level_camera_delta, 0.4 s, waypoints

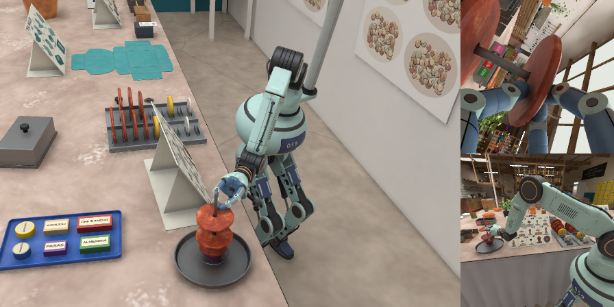R 23 874 995, -41 3 -91, -1 -100 -3, 5, tips 0 -16 146, 7 5 145, -5 4 146. Base. Camera 1060, 3 56 82, 100 -6 0

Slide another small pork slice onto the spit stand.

R501531500504500498495t500508497i493496496m509493494
